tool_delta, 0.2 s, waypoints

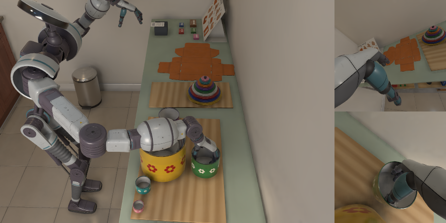R 149 1295 1107, -23 97 -1, 97 23 2, 79, tips 17 21 156, 30 131 153, 7 110 160. L -270 1003 2048, 0 100 0, -95 0 -33, 119, tips 21 14 152, 30 -130 154, 6 -130 154. Base. Camera 1373, -1 66 75, 100 2 0

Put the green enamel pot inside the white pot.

R499498498501501500540t516426475i500500500m496550481 L501500500 B500500500
